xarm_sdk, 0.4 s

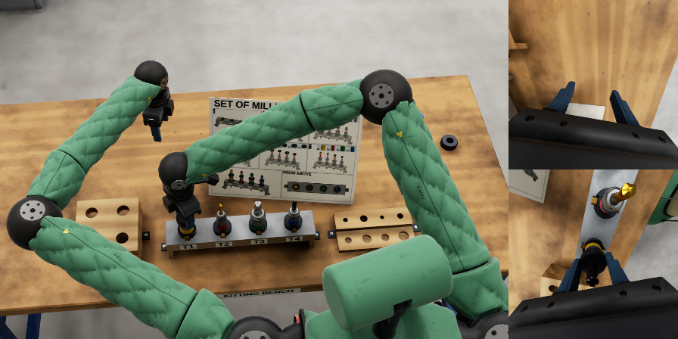R 499 407 955, 0 0 -100, -86 -51 0, 44. L 802 478 952, 0 0 -100, 97 -23 0, 65. Base. Camera -387 272 2426, 57 -3 -82, -5 -100 0
right.set_servo_cartesian([499.4, 407.0, 955.4, 179.9, 0.3, -59.3])
right.set_gripper_position(341)
left.set_servo_cartesian([802.3, 477.6, 952.1, 179.8, 0.2, 76.6])
left.set_gripper_position(505)
base.move(0.0, 0.0, 0.0)

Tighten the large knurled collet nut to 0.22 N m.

right.set_servo_cartesian([499.3, 407.8, 955.4, 180.0, 0.0, -54.7])
right.set_gripper_position(418)
left.set_servo_cartesian([802.6, 477.8, 951.7, 179.8, 0.2, 76.6])
